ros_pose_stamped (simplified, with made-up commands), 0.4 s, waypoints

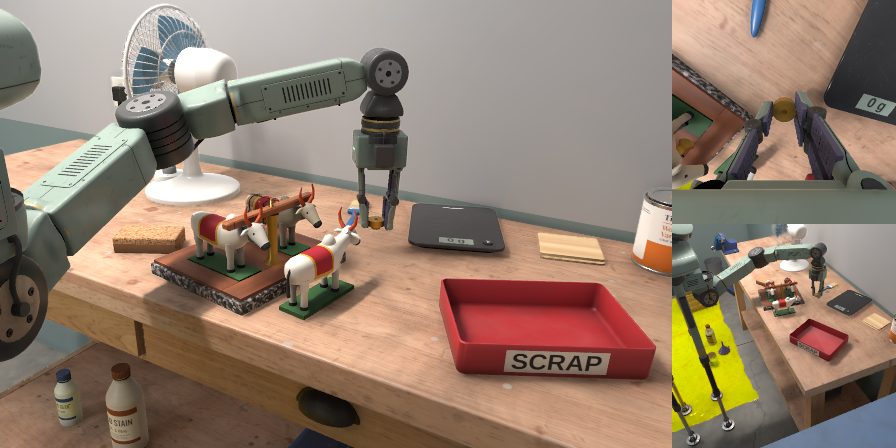R 791 -234 65, 0 0 -100, 51 -86 -1, 27. Base. Camera -99 -557 417, 85 38 -36, 42 -91 2
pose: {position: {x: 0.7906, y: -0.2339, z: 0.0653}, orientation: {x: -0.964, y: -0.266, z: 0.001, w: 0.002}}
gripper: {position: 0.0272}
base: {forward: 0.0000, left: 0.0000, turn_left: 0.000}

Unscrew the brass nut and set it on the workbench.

pose: {position: {x: 0.7911, y: -0.2342, z: 0.0237}, orientation: {x: -0.971, y: -0.238, z: 0.000, w: 0.002}}
gripper: {position: 0.0201}
